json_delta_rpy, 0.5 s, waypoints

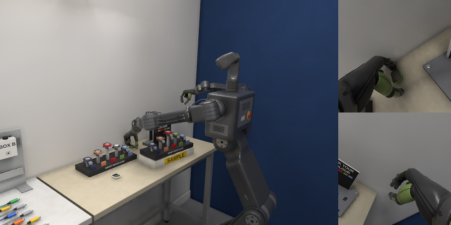R 538 -312 287, 38 0 -93, 93 0 38, 16, tips 15 31 125, 24 62 125, 6 62 125, -10 40 66, -22 39 59. L 667 126 16, 0 -9 -100, -100 3 0, 68, tips 15 -5 125, 24 -89 126, 6 -88 125, -10 -40 66, -22 -39 60. Base. Camera -523 1310 657, 58 -78 -23, -80 -60 3

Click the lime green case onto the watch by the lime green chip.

{"right": {"position": {"x": 0.7, "y": 0.1, "z": -0.4}, "grip": 0.17, "thumb": {"thumb_x": 0.1, "thumb_y": -0.1, "thumb_z": 0.0}, "index": {"index_x": 0.0, "index_y": -0.4, "index_z": -0.1}, "middle": {"middle_x": 0.0, "middle_y": 0.1, "middle_z": 0.0}, "ring": {"ring_x": 0.0, "ring_y": 0.0, "ring_z": -0.1}, "little": {"little_x": 0.2, "little_y": -0.1, "little_z": 0.0}}, "left": {"position": {"x": -0.3, "y": 0.1, "z": -2.2}, "rotation": {"roll": 0.0, "pitch": 0.3, "yaw": 0.0}, "grip": 0.59, "thumb": {"thumb_x": 0.1, "thumb_y": -6.0, "thumb_z": 0.0}, "index": {"index_x": 0.0, "index_y": 5.2, "index_z": 0.0}, "middle": {"middle_x": 0.8, "middle_y": 7.4, "middle_z": 0.8}, "ring": {"ring_x": 0.0, "ring_y": 0.1, "ring_z": 0.0}, "little": {"little_x": 0.2, "little_y": 0.0, "little_z": 0.1}}, "base": {"forward": 0.0, "left": 0.2, "turn_left": 0.0}}
